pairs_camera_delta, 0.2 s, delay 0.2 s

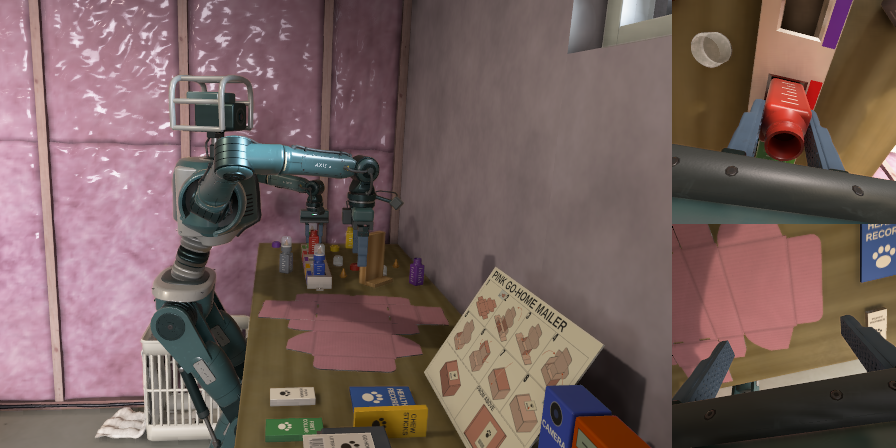R 57 74 1315, -4 98 21, 6 21 -98, 110. L -89 63 2151, -3 98 20, -99 -1 -11, 39. Base. Camera 1424, 4 -98 -21

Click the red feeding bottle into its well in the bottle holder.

R: position x=+0 y=+0 z=+0 | L: position x=-1 y=+28 z=+6 rotation rx=+0.4 ry=-0.1 rz=+0.3 grip=-9
